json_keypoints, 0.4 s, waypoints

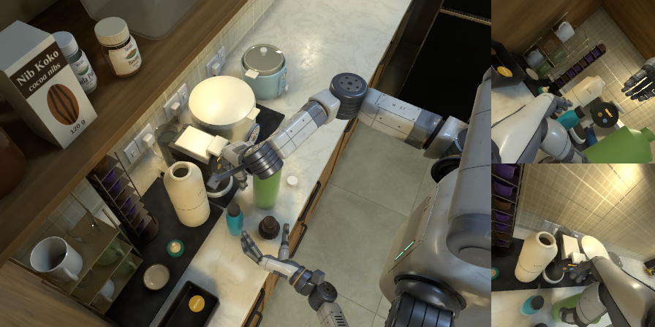R 502 -2 306, 0 1 -100, 85 -53 0, 55, tips 15 12 125, 21 82 125, 4 82 125, -13 83 121, -27 85 109. L 393 36 148, 65 -76 0, -76 -65 0, 96, tips 15 13 123, 21 -106 124, 4 -106 125, -13 -107 122, -28 -104 102. Camera 237 386 1087, 28 -46 -84, -87 -49 -2
{"right": {"points": [502.1, -3.4, 426.0, 470.5, 18.1, 306.2, 534.2, -21.9, 305.8], "thumb": [14.9, 11.8, 124.7], "index": [21.3, 81.8, 125.5], "middle": [4.1, 82.2, 125.0], "ring": [-12.6, 82.5, 121.2], "little": [-27.5, 84.8, 109.4]}, "left": {"points": [315.0, 126.9, 148.0, 348.7, -2.1, 147.9, 437.0, 73.2, 148.2], "thumb": [14.9, 12.5, 122.9], "index": [20.9, -105.9, 124.1], "middle": [3.6, -105.7, 125.0], "ring": [-12.9, -106.7, 121.9], "little": [-27.8, -104.0, 102.4]}}

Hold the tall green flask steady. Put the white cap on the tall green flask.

{"right": {"points": [482.8, -58.5, 480.9, 446.7, -43.8, 361.3, 517.1, -70.6, 360.6], "thumb": [15.0, 11.5, 124.7], "index": [21.3, 82.0, 125.5], "middle": [4.3, 81.5, 125.1], "ring": [-12.6, 82.7, 121.2], "little": [-27.4, 84.8, 109.4]}, "left": {"points": [335.9, 64.8, 195.9, 360.4, -66.2, 196.0, 453.8, 2.6, 196.7], "thumb": [15.0, 12.6, 123.1], "index": [20.8, -105.3, 124.3], "middle": [3.7, -105.4, 125.0], "ring": [-12.8, -106.7, 122.0], "little": [-27.9, -104.0, 101.9]}}
